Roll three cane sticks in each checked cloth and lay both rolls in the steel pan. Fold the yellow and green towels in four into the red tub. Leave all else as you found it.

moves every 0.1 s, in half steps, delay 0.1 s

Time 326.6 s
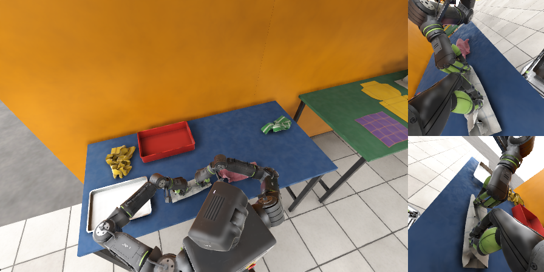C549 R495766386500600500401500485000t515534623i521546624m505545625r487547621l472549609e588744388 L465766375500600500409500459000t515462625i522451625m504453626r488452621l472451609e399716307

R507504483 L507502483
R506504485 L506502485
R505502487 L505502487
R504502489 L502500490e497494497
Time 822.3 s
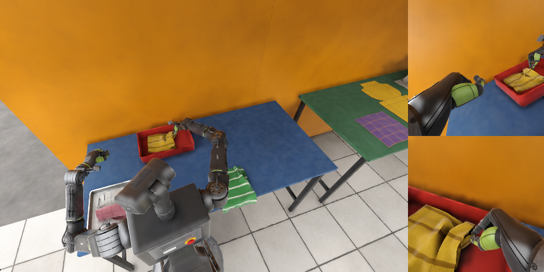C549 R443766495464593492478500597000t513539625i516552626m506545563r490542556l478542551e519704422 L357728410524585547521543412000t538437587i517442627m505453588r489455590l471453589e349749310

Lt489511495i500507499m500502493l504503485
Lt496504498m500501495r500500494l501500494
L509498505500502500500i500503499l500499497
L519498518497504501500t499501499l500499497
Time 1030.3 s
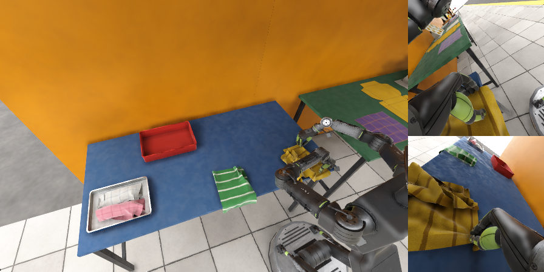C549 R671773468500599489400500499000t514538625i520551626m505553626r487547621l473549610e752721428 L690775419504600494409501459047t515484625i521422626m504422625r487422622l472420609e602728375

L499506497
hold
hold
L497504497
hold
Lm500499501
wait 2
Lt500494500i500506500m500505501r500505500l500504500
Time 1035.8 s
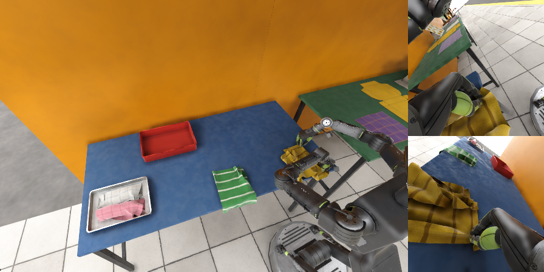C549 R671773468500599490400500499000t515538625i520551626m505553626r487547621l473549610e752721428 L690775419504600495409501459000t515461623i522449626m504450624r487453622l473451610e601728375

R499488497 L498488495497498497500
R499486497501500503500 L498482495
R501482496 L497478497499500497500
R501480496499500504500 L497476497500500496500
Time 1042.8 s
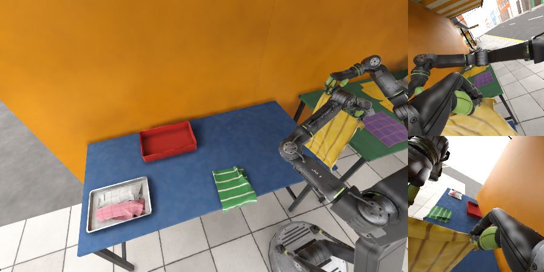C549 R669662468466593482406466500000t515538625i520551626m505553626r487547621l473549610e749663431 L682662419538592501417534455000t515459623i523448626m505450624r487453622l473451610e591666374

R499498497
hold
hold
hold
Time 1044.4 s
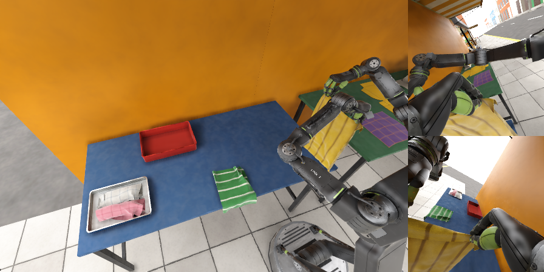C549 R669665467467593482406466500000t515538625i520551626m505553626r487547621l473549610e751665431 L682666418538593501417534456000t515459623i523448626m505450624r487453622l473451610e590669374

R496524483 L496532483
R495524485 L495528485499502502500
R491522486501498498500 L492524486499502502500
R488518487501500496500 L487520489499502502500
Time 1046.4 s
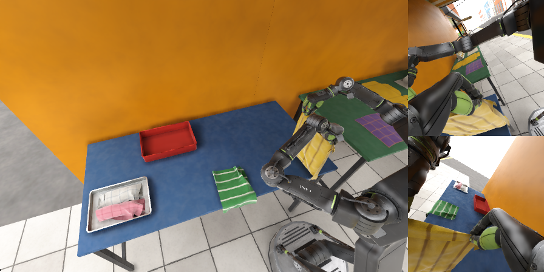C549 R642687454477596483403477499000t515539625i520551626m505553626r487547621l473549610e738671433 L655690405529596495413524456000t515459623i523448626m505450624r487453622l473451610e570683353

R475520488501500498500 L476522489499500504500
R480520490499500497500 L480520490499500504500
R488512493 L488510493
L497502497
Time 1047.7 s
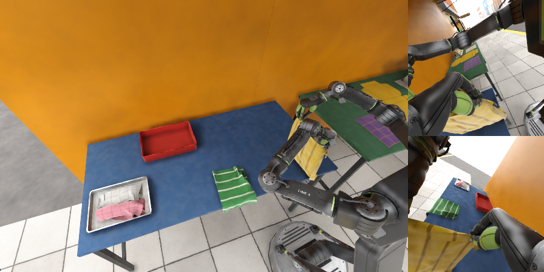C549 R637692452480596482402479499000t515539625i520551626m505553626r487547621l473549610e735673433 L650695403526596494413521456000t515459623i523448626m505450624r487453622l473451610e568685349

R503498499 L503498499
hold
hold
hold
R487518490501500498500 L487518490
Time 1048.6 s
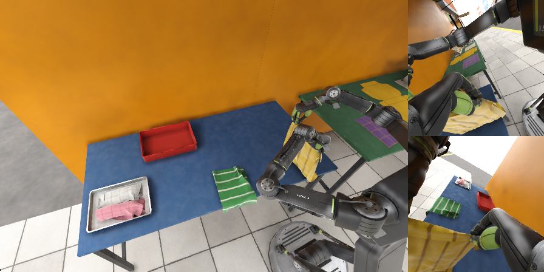C549 R631700450481597483402481499000t515539625i520551626m505553626r487547621l473549610e732675433 L644702401525596494412520456000t515459623i523448626m505450624r487453622l473451610e566689344

R472540485 L473538487499500504500
R473538487501500498500 L475538488
R475536488 L477536487499500504500
R476534489501500498500 L476534489
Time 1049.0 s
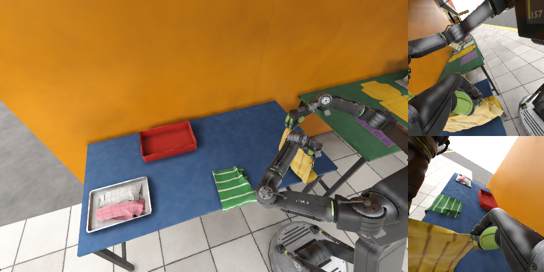C549 R624710447483597483401483499000t515539625i520551626m505553626r487547621l473549610e725679432 L637712398524597492412518456000t515460623i523448626m505450624r487453622l473451610e563693335

R477534487499500497500 L476534489499500504500
R477534487499500497500 L476534489
R476532489501502498500 L476534489
R477532487501500498500 L478532489499500504500
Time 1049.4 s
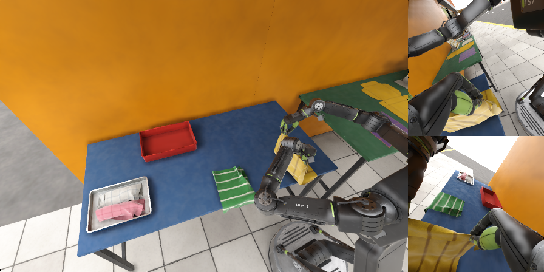C549 R619717445485597483401485499000t515539625i520551626m505553626r487547621l473549610e721681431 L632719396522597491412516456000t515459623i523448626m505450624r487453622l473451610e562695331

R481532488501500498500 L480530490e496500483
R482528491501500498500 L484528492
R486526492501500498500 L486526492499500502500
R490522492501500498500 L492524493499500504500
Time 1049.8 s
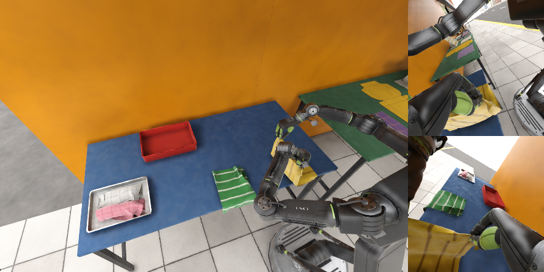C549 R614724443487598483401487499000t515539625i520551626m505553626r487547621l473549610e716684429 L627726394521597491412514456000t515459623i523448626m505450624r487453622l473451610e561696326

R497520497501500496500 L498520495499500504500
R504516500 L505516498
R513512501 L510512502499500502500
R522510504500502500500e513500505 L520510504
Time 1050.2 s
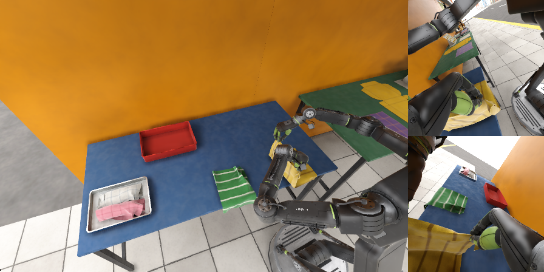C549 R613728443489598483401489499000t515539625i520551626m505553626r487547621l473549610e713686428 L626731393519598490411512455000t515459623i523448626m505450624r487453622l473451610e561697324

R528508506499500497500 L526508504499500502500
R531508508 L530510505
R532510506 L529510507499500502500
R534516507501500498500 L532516506
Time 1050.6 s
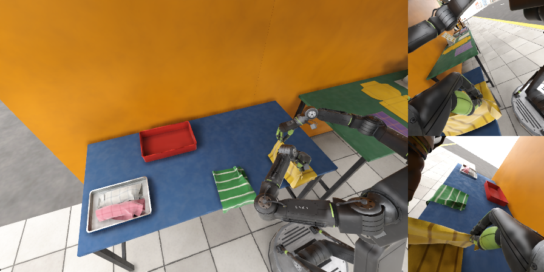C549 R619731444490598483401490499000t515539625i520551626m505553625r487547621l473549610e717686429 L631734394518598489411511455000t515459623i523448626m505450624r487453622l473451610e563699327

R536520507 L534520507499500502500
R539526509499500497500 L538524508
R541528512 L541526512501500503500
R542532512501500498500 L542530512
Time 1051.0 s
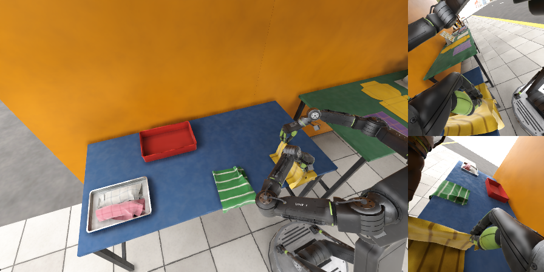C549 R627736446492598483400492499000t515539625i520551626m505553625r487547621l473549610e724689430 L639739397517598488411510455000t515459623i523448626m505450624r487453622l473451610e566702332

R542532512501500498500 L542532512499500502500
R542532512 L541532510499500504500
R542532512501500498500 L539530509
R541534512501500496500e522508498 L539530509501500503500e521514528
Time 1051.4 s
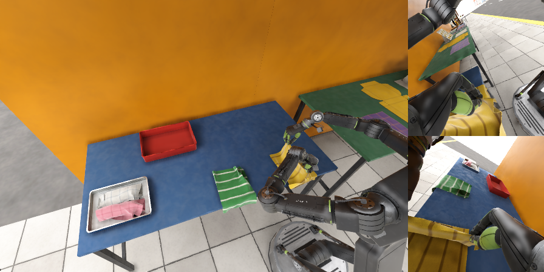C549 R636744449493598483400493499000t515539625i520551626m505553625r487547621l473549610e730693430 L647746399514598487411507456000t515459623i523448626m505450624r487453622l473451610e571707339

R539532511501498496500 L539530511503502503500
R539532511 L539530511
R541536512503498497500 L539532511503502503500
R539534511503498497500 L537532510503502503500
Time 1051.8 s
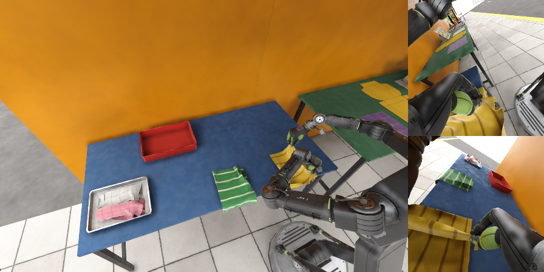C549 R644752452495599484400495498000t515539625i520551626m505553625r487547621l473549610e736696429 L655754402512599488410506457000t515459623i523448626m505450624r487453622l473451610e576710344

R537532510503498497500 L536530507503502503500
R533530509 L532526506503502503500
R527526508503498499500 L529524507503502503500
R524524505503496499500 L526522506503502503500
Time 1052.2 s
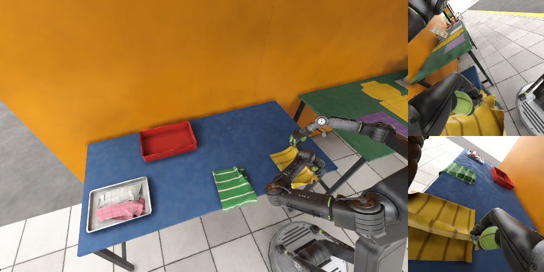C549 R652759455497599486400497497000t515539625i520551626m505553625r487547621l473549610e740699428 L663760404509599490409504458000t515459623i523448626m505450624r487453622l473451610e582714349

R522522504503496499500 L519518505501502503500
R520520504501498496500 L518516503501504503500
R516518502501498496500 L516516502
R514516503503496499500i499481491 L514512501502502501500
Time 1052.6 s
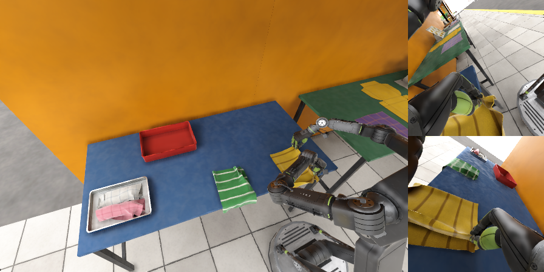C549 R657765456499599487400498494000t515539625i520551626m505553625r487547621l473549610e742701426 L668766406507599490408503461000t515459623i523448626m505450624r487453622l473451610e587717352

R512512502 L512510502501502503500
R506506500t504535483
hold
hold
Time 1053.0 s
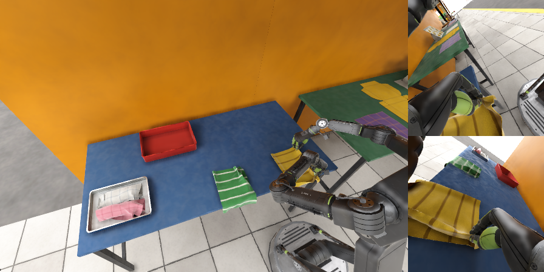C549 R659767457499599488400498493000t516540625i522552626m505552625r487547621l473549610e742702426 L669767407506599491408502461000t515459623i523448626m505450624r487453622l473451610e589718353

L499498497
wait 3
R501506496503498499500 L503506499502502501500
R501514496 L504512500502504501500
R501516496502498501500 L503514499502504501500
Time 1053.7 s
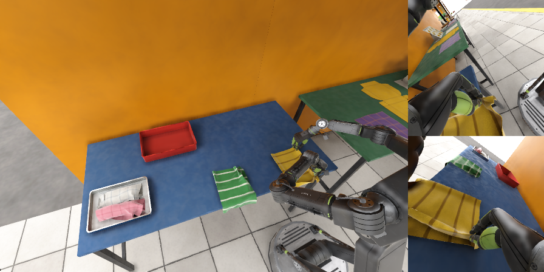C549 R659769457500599489400499492000t516540625i522552626m505552625r487547621l473549610e742703426 L670769407505599491407501463000t515459623i523448626m505450624r487453622l473451610e589718354

R499512497502498501500 L502514501504502500500
R500512496502498501500e491500501 L500512500
R500512496504498500500e493500502 L499510497502502501500
R499508497504498500500 L497510497
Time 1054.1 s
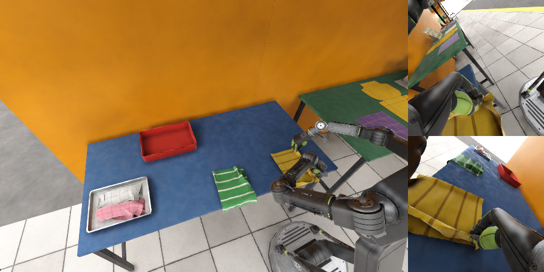C549 R659772457500600491400499490000t516540625i522552626m505552625r487547621l473549610e741704425 L670772407505600493407502464000t515459623i523448626m505450624r487453622l473451610e590719353

R496508494503498499500 L497510497501502503500
R495508496503498499500 L494506498
R497508497503498499500 L494506498
R500508496
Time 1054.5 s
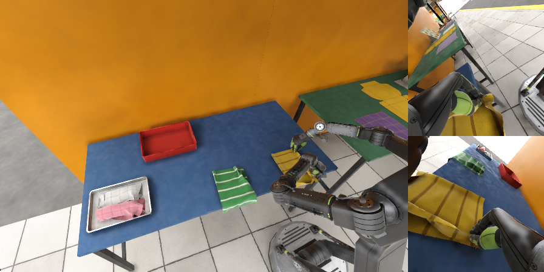C549 R658773457500600493401499489000t516540625i522552626m505552625r487547621l473549610e740704425 L669774407504600494406501465000t515459623i523448626m505450624r487453622l473451610e590720353

R500504496
R499498497502500501500
hold
hold
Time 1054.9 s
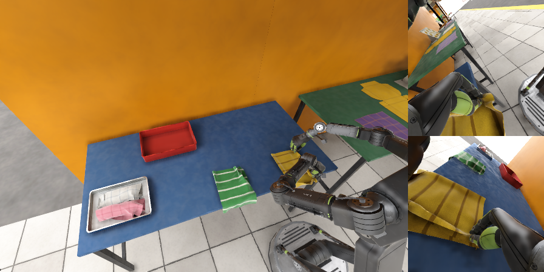C549 R658774456500600493401499488000t516540625i522552626m505552625r487547621l473549610e740705425 L669774407504600494406501465000t515459623i523448626m505450624r487453622l473451610e590720353

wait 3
L499500497
hold
hold
L499498497
hold
R501498498t503530486i498484493m500494497r500502500l499502500 L501498498t503476488i497517492m500504497r500498500l499498500
R503498497t501512494i499499498m500503499r500508501l499506500 L503498499t501492496i498500499m499494500r500492500l499493501
R505498498t500492499i499512499m500512500r500521502l499518500 L504498500t500512501i499487500m499488500r499476502l498480501
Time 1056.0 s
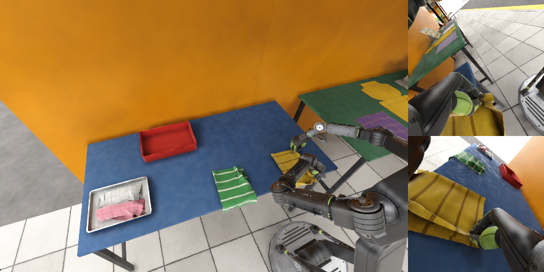C549 R658774456500600493401499488000t516540625i522552626m504552625r487548621l472549610e740705425 L669774407504600494406501465000t515459623i521448626m505449624r487452622l472450610e590720352

Rt499484499i499516500m500515500r500520500l499521500 L506498500t501520501i500482500m499483501r499477500l500478500
R503496499t500480501i499517499m500516501r500515500l500515500 L506498500t501524502i500481500m500485501r500482500l500485499
R503496499t499487501i500510500m500508501r500506499l501508499 L504498500t500513501i500489499m500488501r501493498l501494499
R505496498t500496500i500503499 L504498500m500494500l501495499
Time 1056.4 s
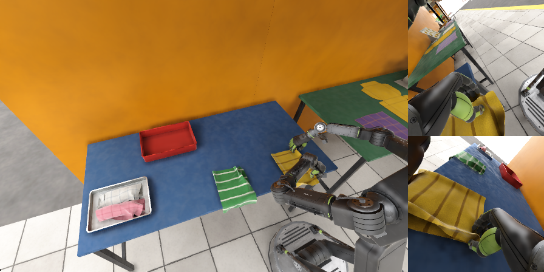C549 R659774457500600493401499488031t515524624i521570625m504570625r487569622l472570610e741705425 L670774408504600494406501465035t515479624i521428626m504430625r487428622l472429610e591720353

Ri500499500 L504498500
R503498497t500501500 L504498500t500499500
R503500499 L504498500l500499500
R503500499 L504498500
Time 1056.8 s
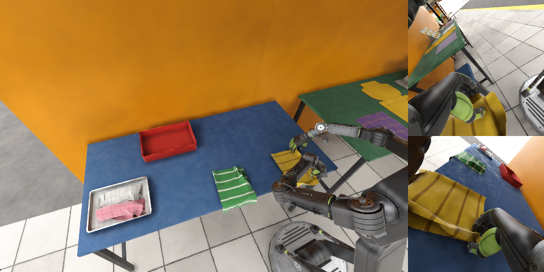C549 R660774457500600493401499488030t515524624i521569625m504570626r487570622l472571609e742705425 L671774408504600494406501465037t515479624i521427625m504428625r488427621l473425609e592720354

R503500497 L504500500
R503500497 L506500500
R503500499 L507500498
R503500499 L505500498
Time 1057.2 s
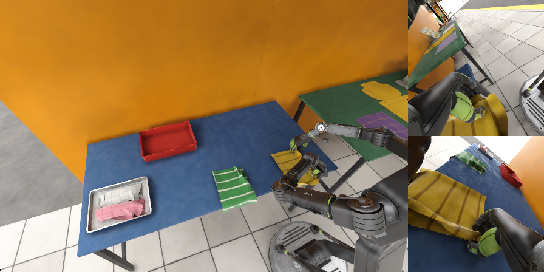C549 R660775457500600493401499488030t515524624i521569625m504570626r487570622l472571609e742705425 L672775408503600494406501465037t515479624i521427625m504428625r488427621l472425609e593720355

L501502498
R501500498
L499500497
R500500496
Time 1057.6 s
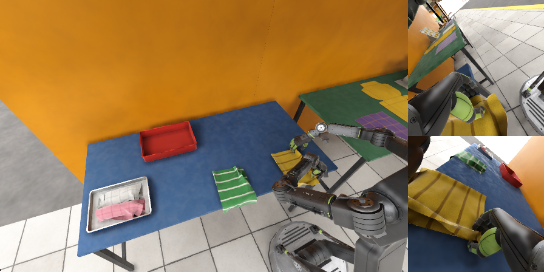C549 R661775457500600493401499488030t515524624i521569625m504569626r487570622l472571609e742705425 L672775408504600494406501465037t515479624i521427625m504428625r488427621l472425609e593721355

hold
hold
R501490498m499500499 L501490498
R501482498 L501480498
R500474500m499500500 L501474498
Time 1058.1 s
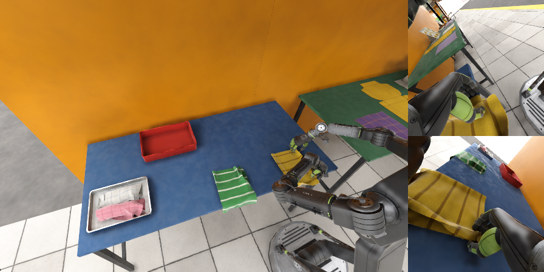C549 R661774457500600493401499488030t515524624i521569625m504569625r487570622l472571609e743705425 L673774408504600494406501465037t515479624i521427625m504428625r488427621l472425609e593721355

R500472500 L500476496503502499500
R501474498m501500501 L500478496
R501474496 L499478497
R501474496497500501500 L496480500
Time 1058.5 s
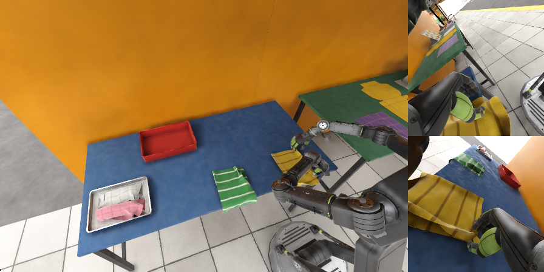C549 R661769457500600493401499488030t515524624i521569625m504569625r487570622l472571609e744703426 L673769408504600495406502466037t515479624i521427625m504428625r488427621l472425609e592719355

R503472499 L490480505
R503472497 L482482508
R504472495 L476482512
R507474492 L469484514
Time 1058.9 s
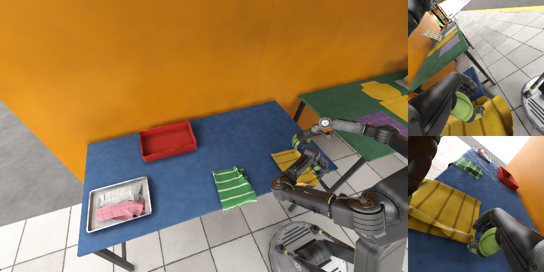C549 R662763457499600492401499489030t515524624i521569625m504569626r487570622l472571609e747700426 L669765410504600495406502466037t515479624i521427625m504428625r488427621l472425609e590716356

R507474492 L468486516
R504482495 L479490511
hold
hold
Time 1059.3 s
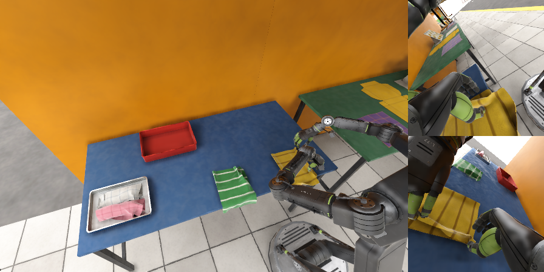C549 R663760456499600492401499489030t515524624i521569625m504569626r487570622l472571609e749699427 L665763413504600495406502466037t515479624i521427625m504428625r488427621l472425609e588715356

hold
hold
hold
R499498497
R497498497
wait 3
